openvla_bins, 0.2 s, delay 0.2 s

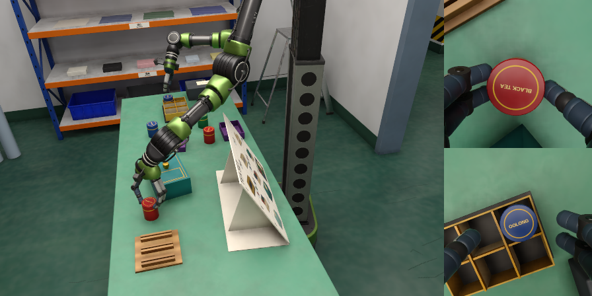R -291 -327 1872, -23 79 57, 5 -58 81, 71, tips 0 -45 145, 12 44 146, -12 44 147. L -250 183 1214, -3 96 28, -93 -13 35, 44, tips 0 30 145, 12 -32 146, -12 -31 146. Base. Camera 867, -5 -84 -54

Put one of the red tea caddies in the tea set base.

127 100 110 128 128 128 145 128 128 128 128 128 128 128 128 128 119 97 128 118 132 143 59 128 128 128 128 128 128 128 128 128 128 128 128
